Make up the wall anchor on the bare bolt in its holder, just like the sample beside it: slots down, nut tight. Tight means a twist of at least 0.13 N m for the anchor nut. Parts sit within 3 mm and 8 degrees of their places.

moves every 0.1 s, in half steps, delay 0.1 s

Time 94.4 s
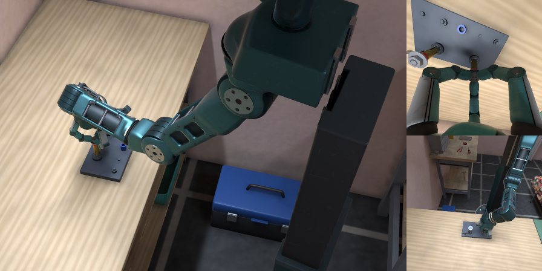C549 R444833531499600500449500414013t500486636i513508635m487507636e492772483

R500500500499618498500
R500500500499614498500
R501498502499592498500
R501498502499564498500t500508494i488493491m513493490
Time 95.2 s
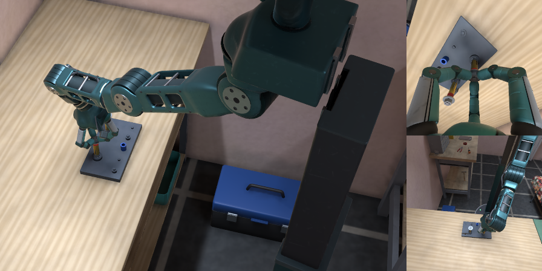C549 R444833532501600501400501506013t500485636i513508636m487508636e477751498

R500502497500398500500t500498500i502501500m498501500
R502500499500392500500t500496500i503502500m497502500
R502500499500392500500t500497500
R502500499500392500500
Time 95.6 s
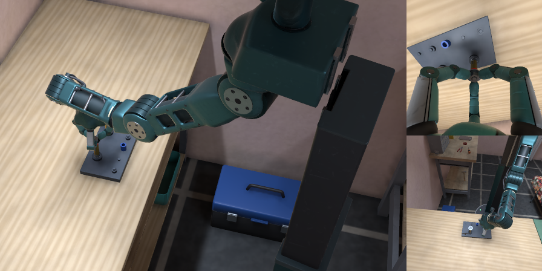C549 R444833532500600500416500445019t500482636i516509636m484509636e485765488

R502500499502392499500
R502500499502392499500
R502502499501394502500t500499500
R503502500500392500500t500501500i499499500m501499500
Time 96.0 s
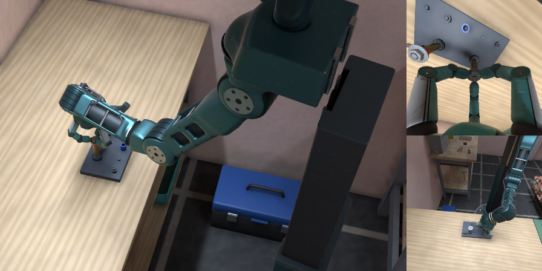C549 R444833531501600500477500403023t500481636i517510636m483510636e496775481

R501500502500392500500t500502500i498499499m502499499
R501500502500398500500t500506497i493496496m507496496
R501500502500434503500t500512493i485491489m515491489
R501500502500478503500t500500501i501500501m500500501
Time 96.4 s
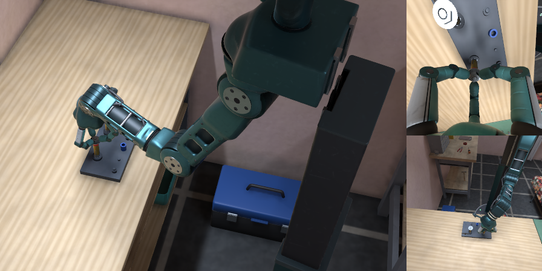C549 R444833531501600500550500413017t500483635i515509635m485509635e506780478

R500500500500530500500t500501500i498499500m502499500
R500502497500566500500t500507496i490494494m510494493
R499502498500586500500t500514490i482490485m518490485
R500502500500590500500t500514490i481489484m519489484
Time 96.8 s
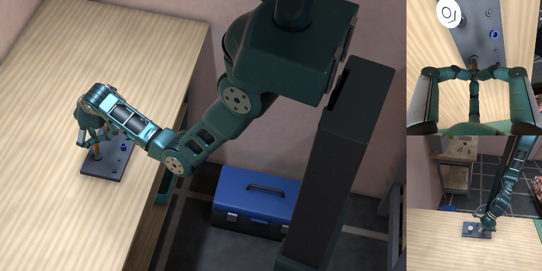C549 R444833531500600500540500409013t500485635i513507634m487507634e506780478

R498502501500590500500
R500502500499590498500m519489483
R500502500500590497500
R500502500500590497500
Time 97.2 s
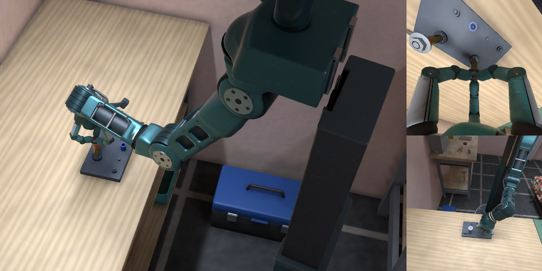C549 R444833531499600500479500402012t500485635i513507634m488507635e497776481

R501502502500586500500
R501502502500580500500
R501502502500570500500
R501502502499556498500
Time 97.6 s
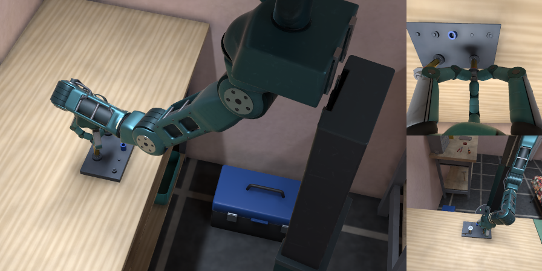C549 R444833531500600501427500431013t500485635i513507634m488507635e488768486

R501502502499534498500
R501502502500516500500
hold
hold
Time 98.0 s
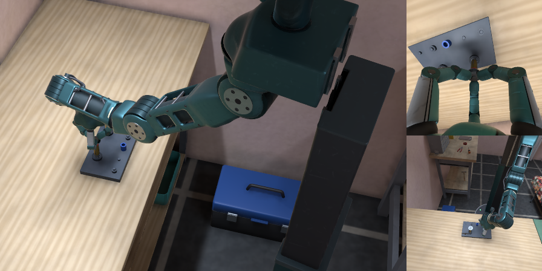C549 R444833531501600501412501452013t500485635i513508635m487507635e484763489

Rt500511492i484491488m516491487
Rt500504497i493496496m507496496
Rt500499500i500500501m500500501
Ri501501500m499501500
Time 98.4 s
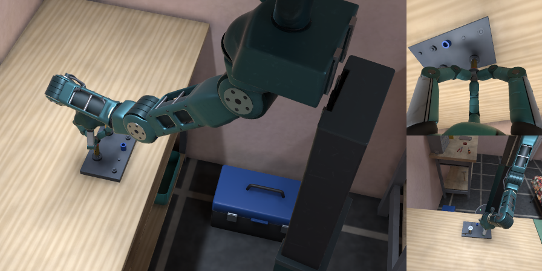C549 R444833531501600501412501453013t500485635i513507635m487507635e484763489

Rt500498500i502501500m498501500
Rt500497500i503501500m498501500
Rt500494500i505503500m495503500
Rt500489501i510506501m489506500
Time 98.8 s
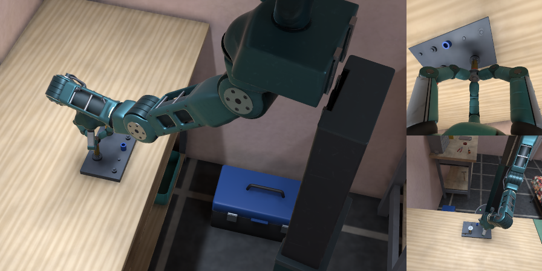C549 R444833532501600500412501453018t500482635i515509635m485509636e484763489

Ri508505501m491505500
Rm494503501
hold
hold
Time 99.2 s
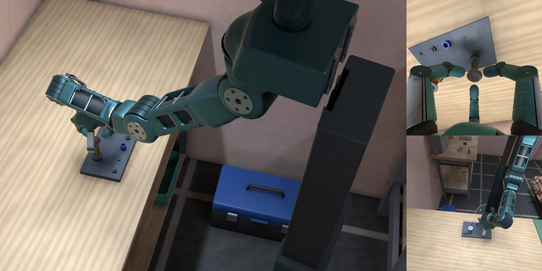C549 R444833532500600500412500453039t500472636i524514636m476514636e484763489

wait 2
R500498500
R500492500
R502484499
R502460496
R505438494500496500500
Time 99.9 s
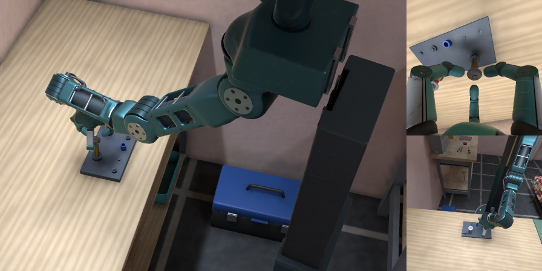C549 R444832532500600501412500453039t500472636i524514636m476514636e484764489

R512424489500464500500
R522422482499428498500
R526426481499422498500
R519444486499452498500
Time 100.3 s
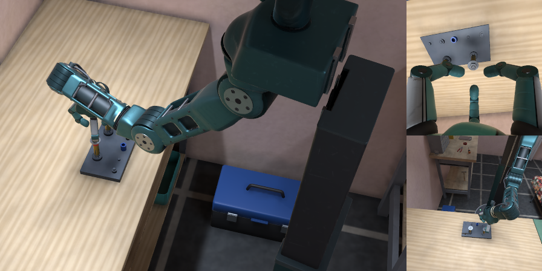C549 R446818529500600500425500434039t500472636i524514636m476514636e489770485

R511466492
R503486498
hold
hold
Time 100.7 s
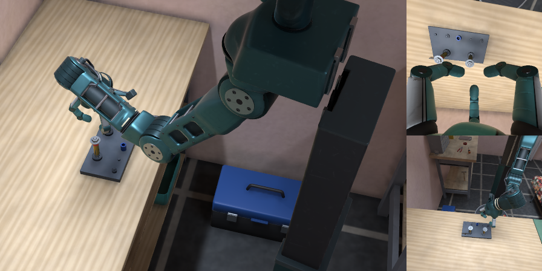C549 R449809527500600500441500419039t500472636i524514636m476514636e493773482

hold
hold
hold
hold
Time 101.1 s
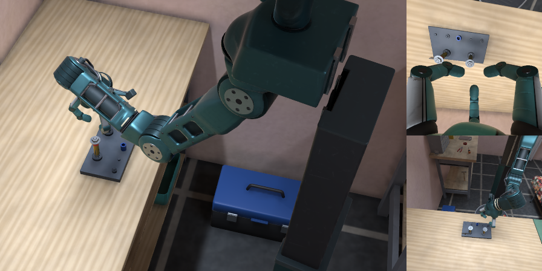C549 R449809527500600500441500419039t500472636i524514636m476514636e493773482

hold
hold
hold
hold
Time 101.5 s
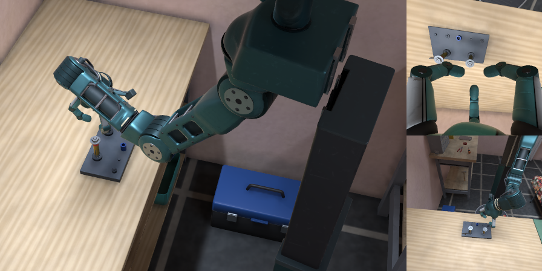C549 R449809527500600500441500419039t500472636i524514636m476514636e493773482

hold
hold
hold
hold
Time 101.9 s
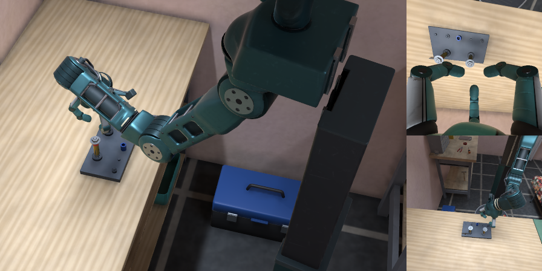C549 R449809527500600500441500419039t500472636i524514636m476514636e493773482

hold
hold
hold
hold
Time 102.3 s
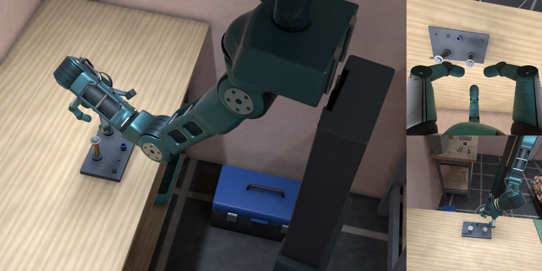C549 R449809527500600500441500419039t500472636i524514636m476514636e493773482

done
